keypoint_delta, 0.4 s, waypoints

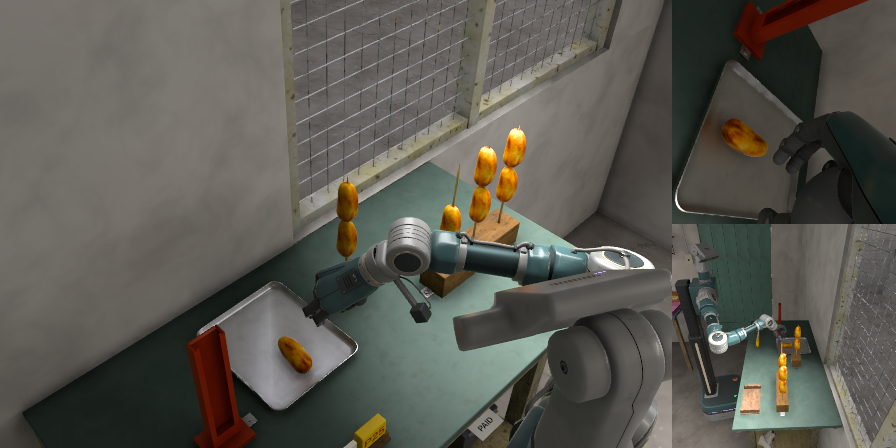R -3 958 839, -15 89 43, -91 5 -41, 41, tips 15 19 124, 24 75 125, 6 75 125, -10 40 66, -22 39 60. Base. Camera 1930, 0 67 74, 100 0 0

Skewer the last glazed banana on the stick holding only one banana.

R432550509498524451506517419t500500500i500500500m500501499r500500499l500500500 B500500500
